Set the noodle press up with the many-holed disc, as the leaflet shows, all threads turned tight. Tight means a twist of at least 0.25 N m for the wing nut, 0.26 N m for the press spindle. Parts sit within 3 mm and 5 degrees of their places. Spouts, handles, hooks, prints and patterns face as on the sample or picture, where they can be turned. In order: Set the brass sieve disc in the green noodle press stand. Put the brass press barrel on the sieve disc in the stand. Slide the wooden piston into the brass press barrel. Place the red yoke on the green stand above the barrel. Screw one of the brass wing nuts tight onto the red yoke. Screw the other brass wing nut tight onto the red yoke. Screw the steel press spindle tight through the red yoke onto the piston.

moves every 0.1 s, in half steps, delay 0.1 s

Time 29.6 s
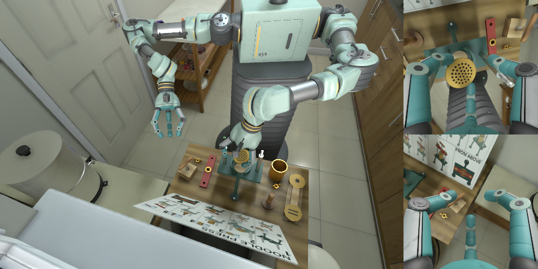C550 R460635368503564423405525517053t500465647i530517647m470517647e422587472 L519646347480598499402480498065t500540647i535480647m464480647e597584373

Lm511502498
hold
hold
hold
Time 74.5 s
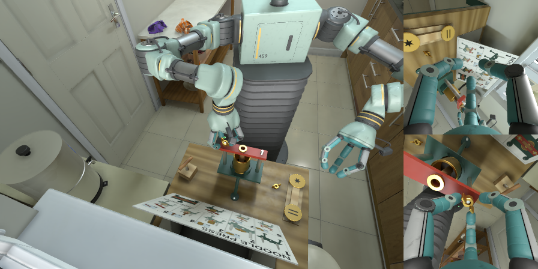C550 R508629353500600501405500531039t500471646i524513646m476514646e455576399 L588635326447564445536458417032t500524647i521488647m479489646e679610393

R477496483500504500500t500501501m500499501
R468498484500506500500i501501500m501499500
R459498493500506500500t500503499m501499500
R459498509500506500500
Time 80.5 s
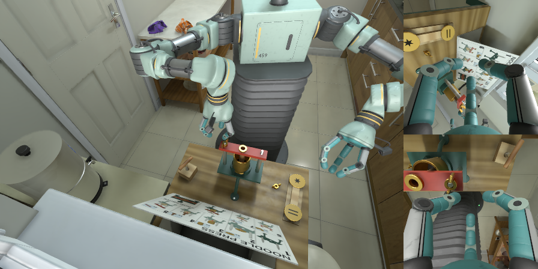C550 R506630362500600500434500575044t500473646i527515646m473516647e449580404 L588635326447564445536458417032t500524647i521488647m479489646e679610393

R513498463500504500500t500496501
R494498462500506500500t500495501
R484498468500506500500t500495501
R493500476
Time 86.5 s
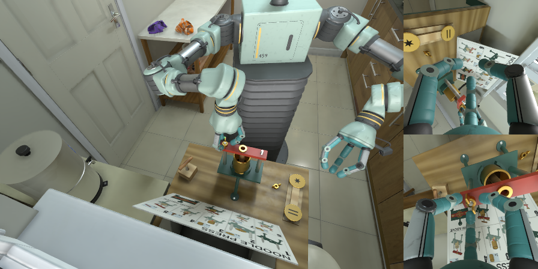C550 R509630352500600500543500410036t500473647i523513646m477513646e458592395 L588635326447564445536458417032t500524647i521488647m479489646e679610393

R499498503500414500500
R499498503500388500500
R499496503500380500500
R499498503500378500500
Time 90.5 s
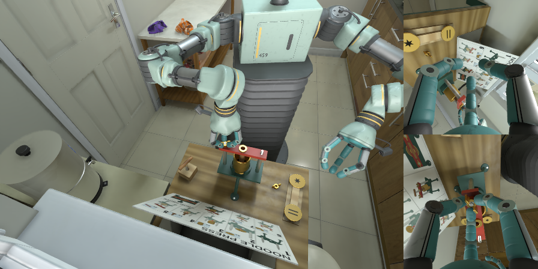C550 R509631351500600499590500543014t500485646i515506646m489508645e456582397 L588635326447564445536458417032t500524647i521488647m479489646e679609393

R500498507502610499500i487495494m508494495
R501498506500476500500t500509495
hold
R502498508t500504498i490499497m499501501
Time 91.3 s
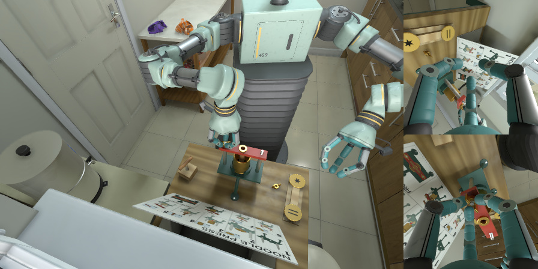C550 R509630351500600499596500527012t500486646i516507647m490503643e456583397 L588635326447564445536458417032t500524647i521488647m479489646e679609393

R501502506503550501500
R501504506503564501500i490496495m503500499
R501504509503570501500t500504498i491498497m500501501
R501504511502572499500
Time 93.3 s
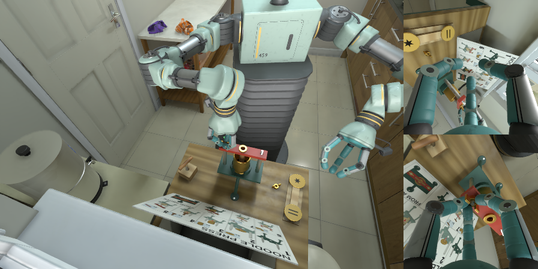C550 R509630351500600499600500508011t500488645i515508646m490499642e456584397 L588635326447564445536458417032t500524647i521488647m479489646e680609393

Rt500502499i499497499m503502499
Rt500499500i502500500m501502500
R504498507502498499500t500499500i504501500m500503500
R504496507t500498500i504501500m498504500
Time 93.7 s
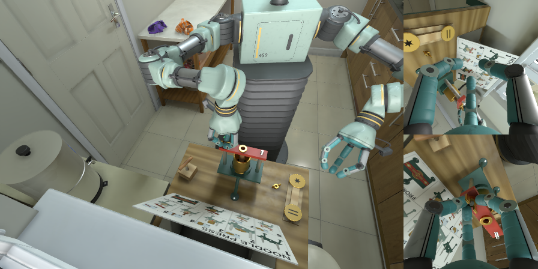C550 R509630351499600499599501516013t500486646i516509646m489498642e456583397 L588635326447564445536458417032t500524647i521488647m479489646e679609393

Rt500497500i505502500m497504500
Rt500490500i505503500m492509502
Rt500489500i503503500m492509503
Rt500489501m494508504
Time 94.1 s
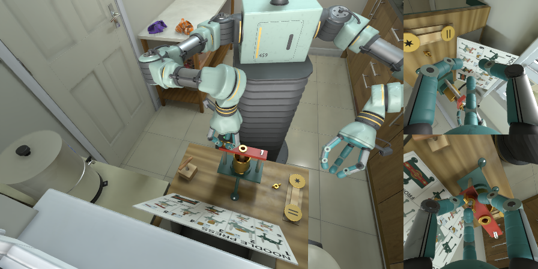C550 R510630352500600500599500516025t500479646i521511646m484505643e456583397 L588635326447564445536458417032t500524647i521488647m479489646e680609393

Rt500493501
Rt500500501m498503501
Rt500503500
Rm499501500
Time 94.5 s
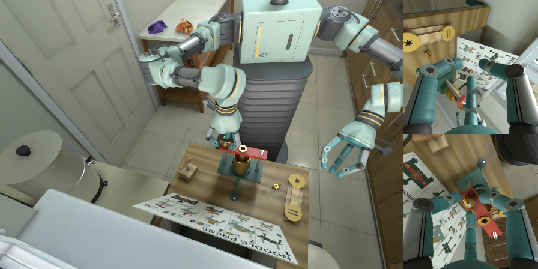C550 R510630352500600500599500516035t500472647i522512646m479512646e456583397 L588635326447564445536458417032t500524647i521488647m479489646e679609393

R500500500t500502500
hold
hold
R499498503
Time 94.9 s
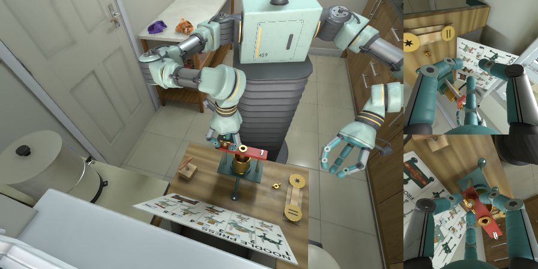C550 R510631352500600500599500517034t500475647i522512646m479512646e456583397 L588635326447564445536458417032t500524647i521488647m479489646e679609393

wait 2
R499470503 L470532512518500483500
R498448504498496501500t500501500m501500500 L441568522534500467500
R484440504493482500500i499500500m501500500 L419592528546500455500
R468458509487464501500m500500501 L418598526549500453500
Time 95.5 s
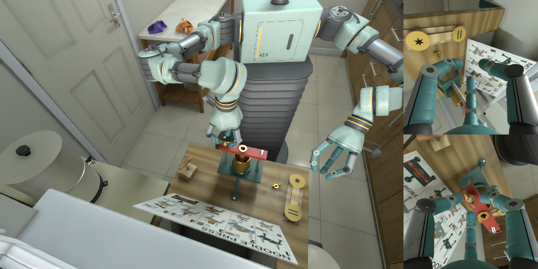C550 R509625352499600499598501518033t500476647i522512646m479512646e457580397 L582644329455577454531465411032t500524647i521488647m479489646e673608388

R454482512479446503500m499500500 L417598529550500451500
R446500515473434506500 L417596529548500452500
R444512516473430509500 L420594530547500453500
R444516516474432510500 L425590527544500456500
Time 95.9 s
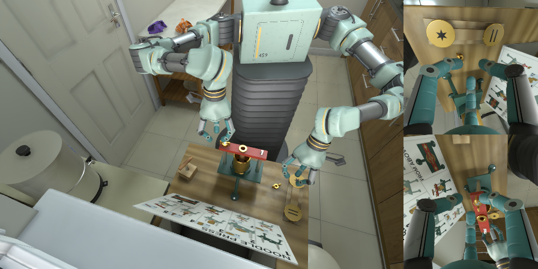C550 R501622353500599485586507550033t500476647i521512646m478512647e449577404 L567663334483597482523487404032t500524647i521488647m479489646e646604374

R446516515473432513500 L449562520531500470500
R446516515473432518500
R446514515471432521500m501500500 L499504503502498496500
R449514515470432524500
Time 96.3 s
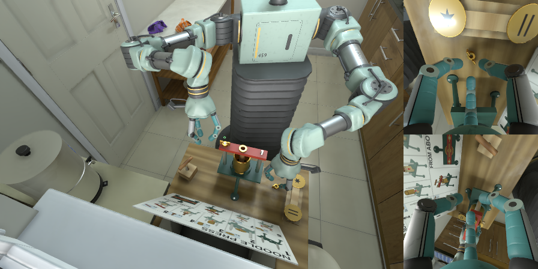C550 R490626355501595469555525579033t500476647i521512646m478512646e438581417 L559674337500600500522500402032t500524647i521488647m479489646e621605371

R446514515472434528500
R442516515471436530500 L501496502
R441516513471436533500
R443516514471438535500
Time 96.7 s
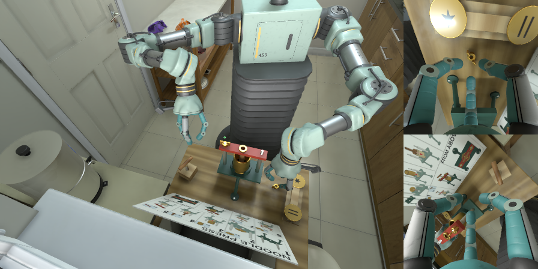C550 R480629357502588452513547587032t500476647i521512646m479512646e429584432 L559674337500600500523500403032t500524647i521488647m479489646e621605371

R445516513471440537500
R446516515471442542500
R444516516470444545500
R446516515471446546500
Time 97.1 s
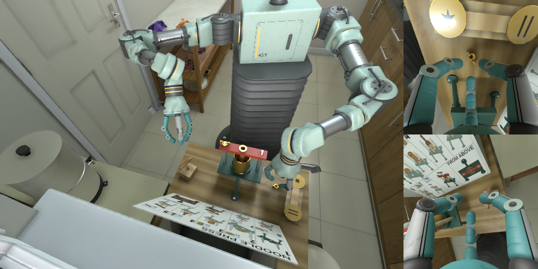C550 R469632359503578437467560573032t500476647i521512646m479512646e424588448 L559673337500600500523500403032t500524647i521488647m479489646e621605371

R445516513470448547500
R447516512471452549500
R462510510479466535500
hold
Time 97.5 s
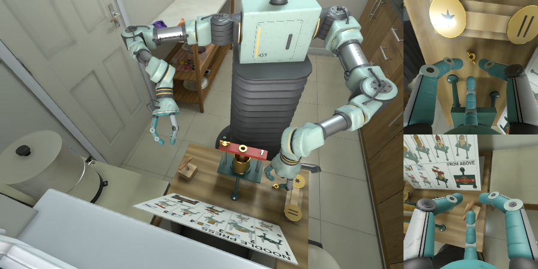C550 R458635360503566425430555545032t500476647i521512646m479512646e422590464 L559673337500600500523500403032t500524647i521488647m479489646e621605371

hold
hold
hold
hold
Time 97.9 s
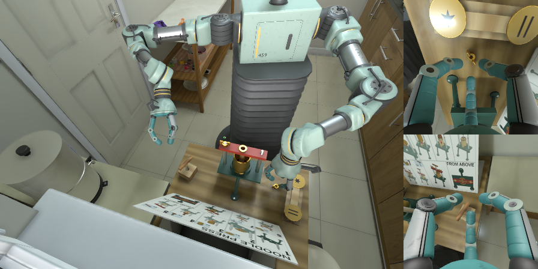C550 R457636360504564424426553541032t500476647i521512646m479512646e422590467 L559674337500600500523500403032t500524647i521488647m479489646e621605371

hold
R504494502
hold
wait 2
L503520501
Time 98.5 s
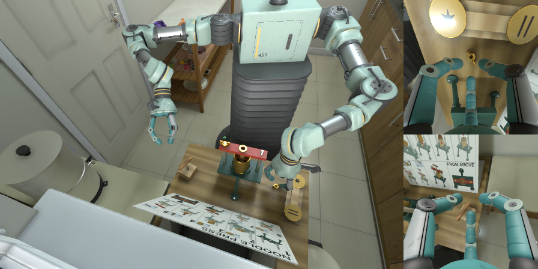C550 R457635361504564424426553541032t500476647i521512646m479512646e422590467 L559674337500600500523500403032t500524647i521488647m479489646e621605371

R502496503 L503544501502502499500
L503560501
L501556502
L501542502
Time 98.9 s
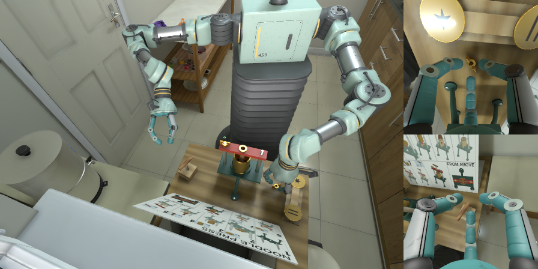C550 R457635361504564424426553541032t500476647i521512646m479512646e422590467 L559682337500600501522501402032t500524647i521488647m479489646e619609372

L504528502
hold
hold
Lt500496500i496502500m503501500
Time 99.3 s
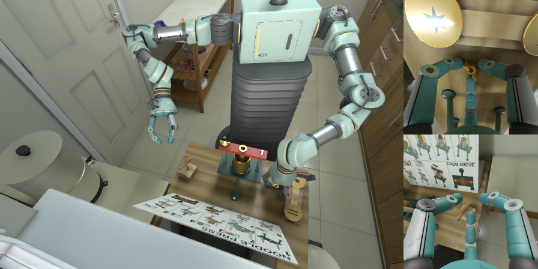C550 R457635361504564424426553541032t500476647i521512646m479512646e422590467 L559686337500600501522501402032t500524647i520488647m479489646e618612373

L501500502t500488500i490506500m510505500
Lt500491500i492504500m508504500
Lt500496498i494503497m505503498
Lt500495496i491505495m508505495
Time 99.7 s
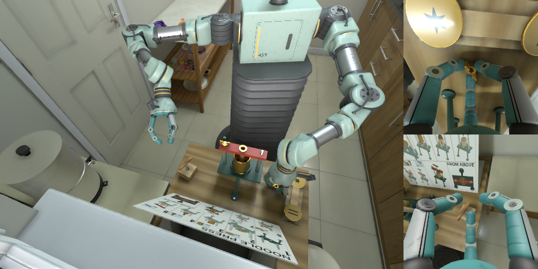C550 R457635361504564424426553541032t500476647i521512646m479512646e422590467 L559686337501600501522500402018t500516647i515491647m485491647e618612373

Lm507505496
Lt500494498i494505497
Li495504498
hold
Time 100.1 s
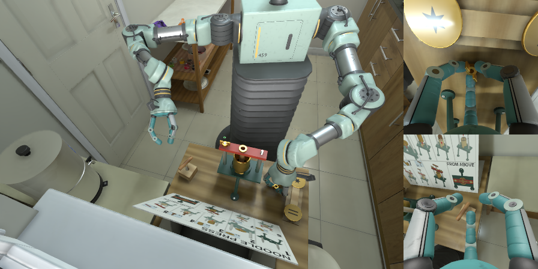C550 R457635361504564424426553541032t500476647i521512646m479512646e422590467 L559687337500600500522500402015t500516646i513492645m487492646e618613373

hold
hold
L502480503
L502454503
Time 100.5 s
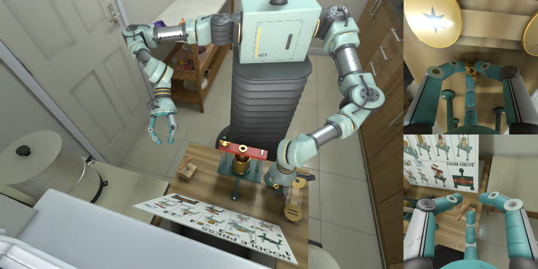C550 R457635361504564424426553541032t500476647i521512646m479512646e422590467 L559687337500600500522500402015t500516646i513492646m487492646e618613373

L503406501i495505497m505505497
L503368501
L501344502
L502340503
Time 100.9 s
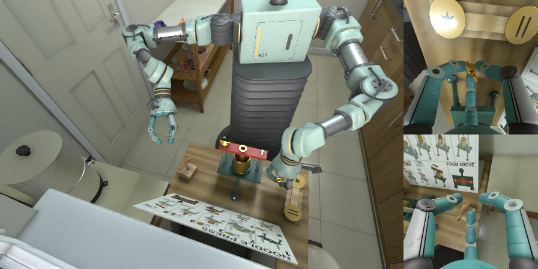C550 R457635361504564424426553541032t500476647i521512646m479512646e422590467 L559669337500600500522500402015t500516646i513493646m487492646e621604371

L501340502
L499344503501504502500
L493358504501512502500t500493497i496505497m504505497
L486376508500524500500
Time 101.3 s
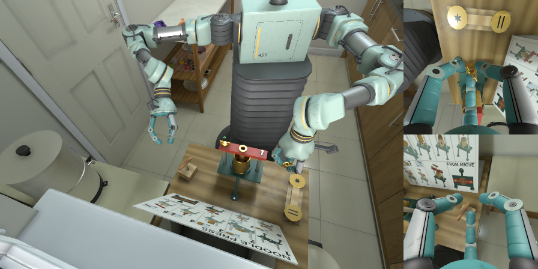C550 R457635361504564424426553541032t500476647i521512646m479512646e422590467 L559640337500600500520500402015t500516646i513493646m487492646e622584370

L474400510500542500500
L461422513500560500500
L449448515500578500500
L441468518500590500500
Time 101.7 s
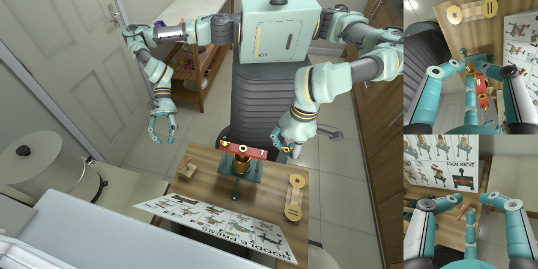C550 R457635361504564424426553541032t500476647i521512646m479512646e422590467 L553623338500600501491500400015t500516646i513493646m487492645e617570372

L438486520500596500500
L439498519500592500500
L453520515500574500500
L469534511498550501500t500494497i497505498m503506498
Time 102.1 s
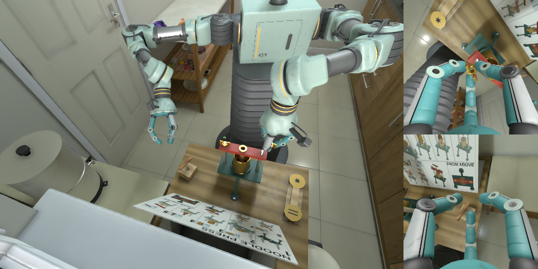C550 R457635361504564424426553541032t500476647i521512646m479512646e422590467 L542621341500600501438501422015t500516646i513493646m487492645e605565374

L488530507498526501500
L497514506
L502500503
hold
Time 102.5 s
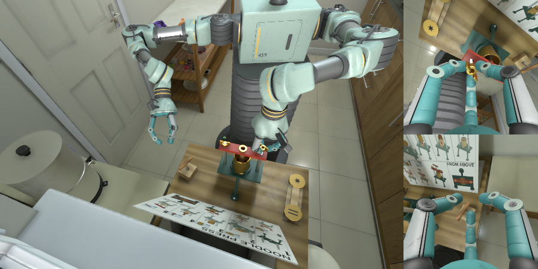C550 R458635361504564424426553541032t500476647i521512646m479512646e422590467 L539626342500600500425500433016t500517646i513493646m486493646e602568374

hold
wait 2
L505498501
hold
hold
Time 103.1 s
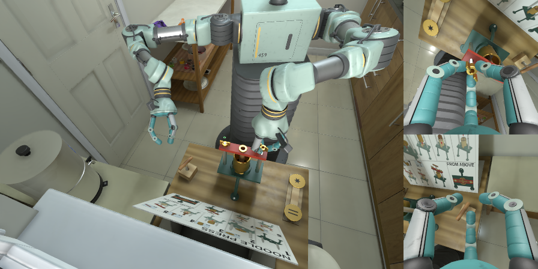C550 R457635361504564424426553541032t500476647i521512646m479512646e422590467 L539626342500600500426500433016t500517646i513493646m486493646e602568374

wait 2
L502500503
L503502505e496514498
L505508504
L504510502
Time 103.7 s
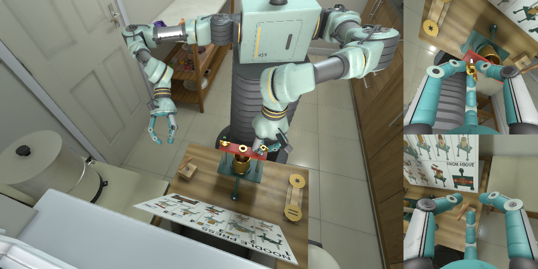C550 R457635361504564424426553541032t500476647i521512646m479512646e422590467 L539626342500600500426500433016t500517646i513493646m486493646e602569374

L504514502501500502500
L502512503t500493497i498505499
L502512503
L502512503
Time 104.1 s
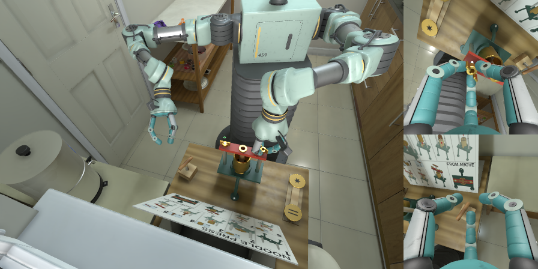C550 R457635361504564424426553541032t500476647i521512646m479512646e422590467 L539629342500600501426500433016t500517646i513493646m486493646e603571373

hold
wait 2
Lt500496498i499502499m502502499
L505500504t500499500i499500500m500500501
L506498506t500502500i501499500m499499500
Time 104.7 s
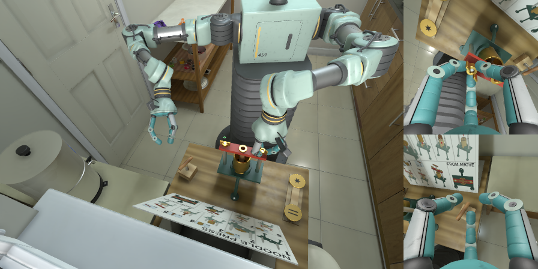C550 R457635361504564424426553541032t500476647i521512646m479512646e422590467 L539630342500600500426500433016t500517646i513494646m486493646e603572373

L507496508t500503500i503499500m497499500
L508494509t500503500i504498500m496498500
L508492509t500507500i509495500m492496500
L508490509t500512499i512493500m490493500
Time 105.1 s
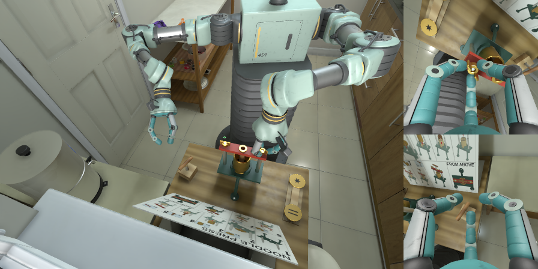C550 R457635361504564424426553541032t500476647i521512646m479512646e422590467 L539630343500600500426500433022t500521647i515493646m484492646e604572373

L506490510500498500500t500512499i510493500
L500492523500494500500t500506500m494496501
L494496538500492500500t500500501
L503498545500490500500
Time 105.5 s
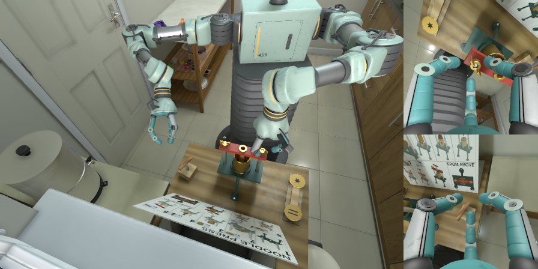C550 R457635361504564424426553541032t500476647i521512646m479512646e422590467 L540629345500600501427500432046t500534646i526485646m475486646e605571373

L516498544500488500500t500498500m499499500
L532498532500488500500
L543498519500488500500
L545498497502488499500t500496499
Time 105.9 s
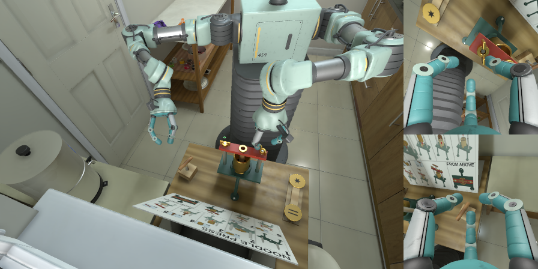C550 R457635361504564424426553541032t500476647i521512646m479512646e422590467 L542629352500600500432500427048t500534647i527485646m473485647e610571372

L537498481502486499500t500495499
L523498464500486500500
R503498501 L506500458500486500500
L484500461500488500500
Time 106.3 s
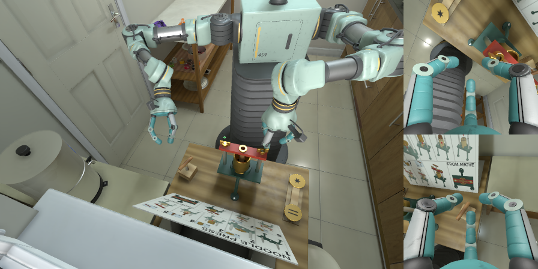C550 R457635361504564423426553541032t500476647i521512646m479512646e422590467 L548629350500600501438501422045t500529646i527485646m473484647e615571372

L468500472500488500500
L456498491500488500500t500504501
L455498510498488501500t500505501
L462498531498488501500t500505501
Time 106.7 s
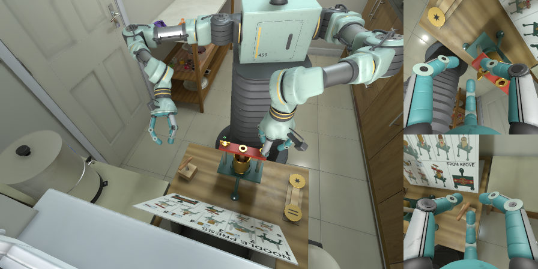C550 R458635361504564424426553541032t500476647i521512646m479512646e422590467 L543629344500600501444501417044t500528646i527485646m473484647e608572372

L476498543498488501500t500504501
L494498550500488500500
L513498548500488500500
L532498535500488500500
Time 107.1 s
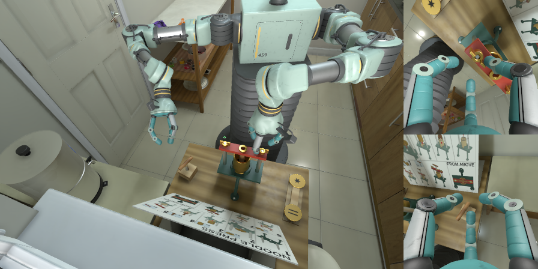C550 R457635361504564424426553541032t500476647i521512646m479512646e422590467 L538629350500600500451500413049t500534647i527485646m473484647e605572373

L541498520500488500500t500497499
L543498498502488499500t500495499
L540498477502486499500t500494499
L525498463500486500500
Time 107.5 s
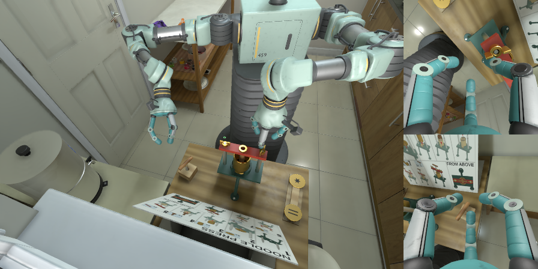C550 R457635361504564424426553541032t500476647i521512646m479512646e422590467 L543629354500600500457500410048t500533647i527484646m473484647e612572372

L509498456500486500500
L486498460500488500500
L467498471500488500500t500503500
L455498489498488501500t500504501
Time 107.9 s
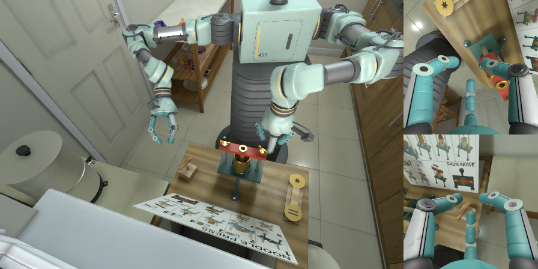C550 R458635361504564424426553541032t500476647i521512646m479512646e422590467 L545629347500600501465501406044t500527646i527484646m473484647e611572372

L454498508498488501500t500505501
L463498528498488501500e463514503
L474498540500488500500t500504501e480514502
L493498548500488500500t500501500
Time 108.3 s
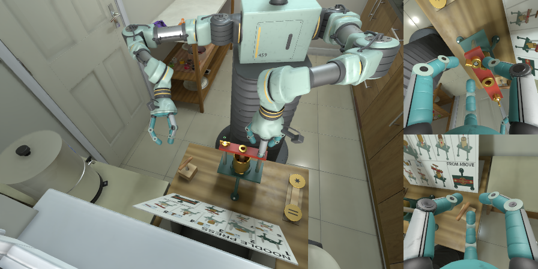C550 R457635361504564424426553541032t500476647i521512646m479512646e422590467 L537629347500600500473500404047t500532647i527484646m473484647e603573373

L511498547500488500500
L530498536500488500500t500497499
L541498520501488502500t500495499
L546498499500488500500t500494499
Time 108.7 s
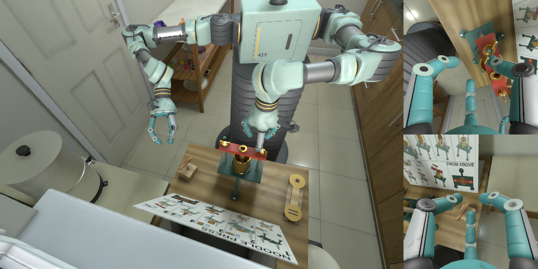C550 R457635361504564424426553541032t500476647i521512646m479512646e422590467 L537629354500600500480500402050t500536647i527484646m473484647e606574372

L543498478500486500500
L526498464502486499500
L509500456500486500500
L486500460500488500500
